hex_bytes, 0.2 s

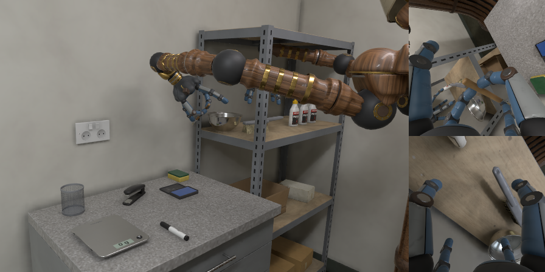R 328 166 1801, 0 100 0, -72 0 -70, 195, tips 0 -110 179, 109 0 179, 0 109 179, -109 0 179. L 19 179 1373, 71 69 16, -39 58 -72, 9, tips 0 14 161, 116 0 177, 0 -14 161, -116 0 177. Camera 1417, 1 21 98, 100 -3 0

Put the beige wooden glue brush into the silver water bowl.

8008018008008008000008008008008008008008008008008008008007B35AD7C187D83F7DAFFF800800800800800800800800800800800800
